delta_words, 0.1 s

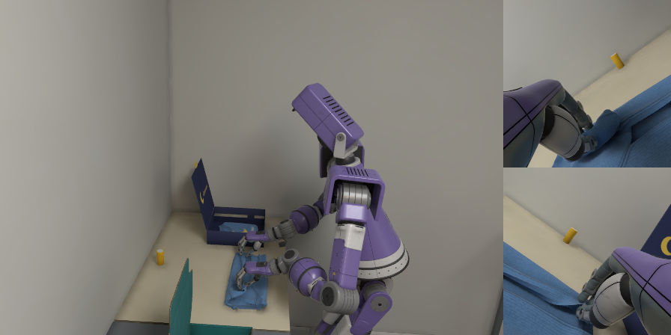R 8 978 1690, -44 90 4, -89 -45 8, 4, tips 15 38 124, 21 57 126, 4 57 126, -12 56 122. L 9 967 1441, -44 90 4, 89 45 -8, 1, tips 16 -41 123, 21 -57 125, 4 -56 125, -13 -54 122. Base. Camera 1008, 1 32 95, 100 -4 0

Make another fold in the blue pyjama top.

R right 3 tipright 1 open 6t500498501i500501500m500501500r500503500 L right 2 up 2 tipright 1 open 10t499506501i500498500m500497500r500495500 B500500500
